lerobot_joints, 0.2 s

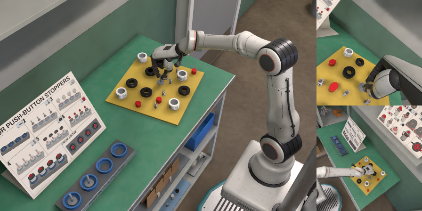R joints 18 14 105 26 30 -55, 688 -129 80, 7 0 -100, 100 6 7, 0, tips 22 53 177, 23 79 179, 9 62 98, -14 58 87, -30 57 79. Torso joints 373. Base. Camera 15 884 1201, 38 -56 -74, -83 -56 0
{"j1.pos": 18.4, "j2.pos": 14.3, "j3.pos": 104.7, "j4.pos": 25.8, "j5.pos": 30.0, "j6.pos": -55.0, "grip.pos": 0, "thumb_x.pos": 21.6, "thumb_y.pos": 53.1, "thumb_z.pos": 176.5, "index_x.pos": 22.8, "index_y.pos": 78.7, "index_z.pos": 178.6, "middle_x.pos": 8.8, "middle_y.pos": 62.1, "middle_z.pos": 98.2, "ring_x.pos": -14.1, "ring_y.pos": 57.8, "ring_z.pos": 87.4, "little_x.pos": -30.2, "little_y.pos": 56.7, "little_z.pos": 79.0, "t1.pos": 373.0, "forward.pos": 0.0, "left.pos": 0.0, "turn_left.pos": 0.0}

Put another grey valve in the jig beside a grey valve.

{"j1.pos": 16.0, "j2.pos": 10.9, "j3.pos": 104.3, "j4.pos": 18.6, "j5.pos": 32.7, "j6.pos": -47.3, "grip.pos": 0, "thumb_x.pos": 21.7, "thumb_y.pos": 57.0, "thumb_z.pos": 175.4, "index_x.pos": 22.9, "index_y.pos": 75.5, "index_z.pos": 177.7, "middle_x.pos": 8.8, "middle_y.pos": 62.0, "middle_z.pos": 97.0, "ring_x.pos": -14.6, "ring_y.pos": 58.1, "ring_z.pos": 87.1, "little_x.pos": -30.2, "little_y.pos": 56.8, "little_z.pos": 78.2, "t1.pos": 372.9, "forward.pos": 0.1, "left.pos": 0.2, "turn_left.pos": 0.0}
